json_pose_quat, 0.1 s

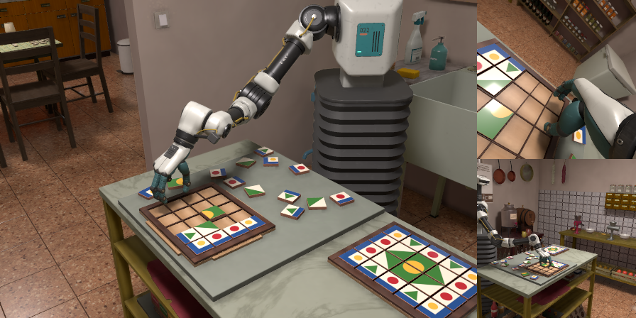R 536 -589 79, -1 0 -100, 71 -70 0, 61, tips 16 9 124, 24 85 125, 6 84 125, -10 40 66, -21 39 60. Base. Camera 1665 -304 751, -89 -8 -45, -7 100 -3
{"arm": {"position": [0.536, -0.589, 0.079], "rotation": [0.001, -0.922, -0.386, 0.003], "gripper": 0.061, "thumb": [0.016, 0.009, 0.124], "index": [0.024, 0.085, 0.125], "middle": [0.006, 0.084, 0.125], "ring": [-0.010, 0.040, 0.066], "little": [-0.021, 0.039, 0.060]}, "base": [0.000, 0.000, 0.000]}

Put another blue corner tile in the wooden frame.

{"arm": {"position": [0.496, -0.630, 0.079], "rotation": [0.001, -0.915, -0.402, 0.003], "thumb": [0.016, 0.008, 0.124]}}
